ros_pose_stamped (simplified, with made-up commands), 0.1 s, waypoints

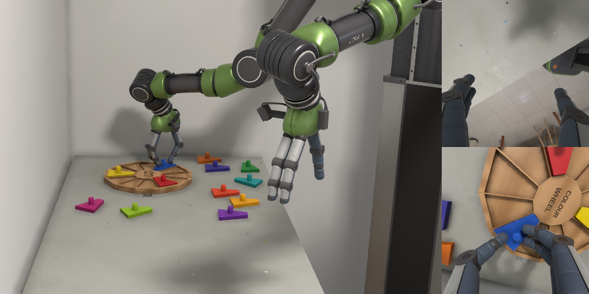R 117 -711 38, 4 0 -100, 91 -40 4, 23, tips 0 -21 145, 12 20 147, -12 20 147. L 682 29 276, 0 0 -100, -100 0 0, 126, tips 0 75 145, 12 -74 147, -12 -74 147. Base. Camera 1763 577 680, -80 -53 -28, -56 83 3
right_pose: {position: {x: 0.1170, y: -0.7108, z: 0.0382}, orientation: {x: 0.838, y: 0.546, z: 0.016, w: 0.012}}
right_gripper: {position: 0.0235}
right_thumb: {thumb_x: 0.0000, thumb_y: -0.0207, thumb_z: 0.1453}
right_index: {index_x: 0.0115, index_y: 0.0198, index_z: 0.1466}
right_middle: {middle_x: -0.0115, middle_y: 0.0200, middle_z: 0.1468}
left_pose: {position: {x: 0.6824, y: 0.0286, z: 0.2760}, orientation: {x: -0.707, y: 0.707, z: 0.001, w: 0.000}}
left_gripper: {position: 0.1261}
left_thumb: {thumb_x: 0.0000, thumb_y: 0.0752, thumb_z: 0.1454}
left_index: {index_x: 0.0115, index_y: -0.0741, index_z: 0.1465}
left_middle: {middle_x: -0.0115, middle_y: -0.0741, middle_z: 0.1465}
base: {forward: 0.0000, left: 0.0000, turn_left: 0.000}

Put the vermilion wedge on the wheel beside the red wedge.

right_pose: {position: {x: 0.1173, y: -0.7087, z: 0.0501}, orientation: {x: 0.838, y: 0.546, z: 0.011, w: 0.010}}
right_gripper: {position: 0.0240}
right_index: {index_x: 0.0115, index_y: 0.0197, index_z: 0.1465}
right_middle: {middle_x: -0.0115, middle_y: 0.0211, middle_z: 0.1464}
left_pose: {position: {x: 0.6828, y: 0.0286, z: 0.2760}, orientation: {x: -0.707, y: 0.707, z: 0.000, w: 0.000}}
base: {forward: -0.0003, left: 0.0000, turn_left: 0.000}
